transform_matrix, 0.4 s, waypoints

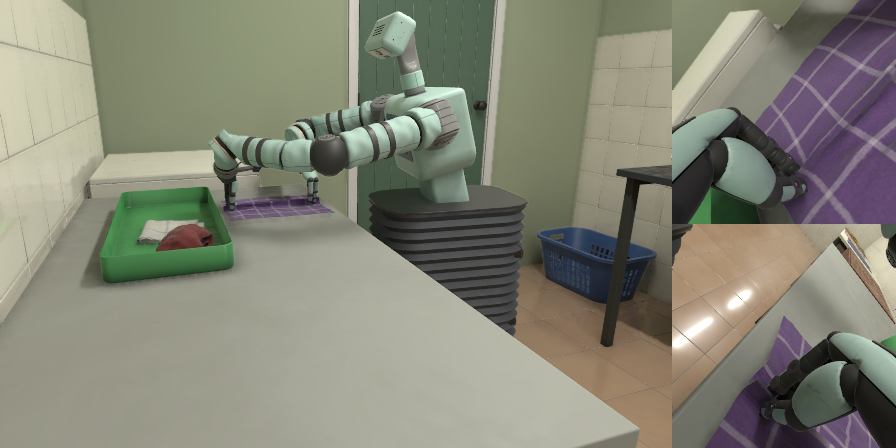R 409 34 13, 0 1 -100, -12 99 1, 0, tips 13 28 105, 19 39 104, 4 40 106. L 638 62 13, 1 -1 -100, -12 99 -1, 0, tips 12 -28 105, 16 -40 105, 4 -40 106. Base. Camera 564 1439 346, -15 -95 -28, -99 16 0
right matrix: -0.993 -0.121 0.005 0.409 -0.121 0.993 0.006 0.034 -0.006 0.006 -1.000 0.013; gripper: 0.000; thumb: 0.013 0.028 0.105; index: 0.019 0.039 0.104; middle: 0.004 0.040 0.106
left matrix: -0.992 -0.123 0.006 0.638 -0.123 0.992 -0.008 0.062 -0.005 -0.009 -1.000 0.013; gripper: 0.000; thumb: 0.012 -0.028 0.105; index: 0.016 -0.040 0.105; middle: 0.004 -0.040 0.106
base: 0.000 0.000 0.000

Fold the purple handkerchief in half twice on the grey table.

right matrix: -0.994 -0.112 0.003 0.405 -0.112 0.994 0.000 0.040 -0.003 0.000 -1.000 0.043; thumb: 0.014 0.047 0.098; index: 0.016 0.028 0.100; middle: 0.004 0.034 0.103
left matrix: -0.992 -0.127 -0.001 0.634 -0.127 0.992 0.002 0.070 0.001 0.002 -1.000 0.043; thumb: 0.015 -0.047 0.098; index: 0.016 -0.028 0.100; middle: 0.004 -0.034 0.103
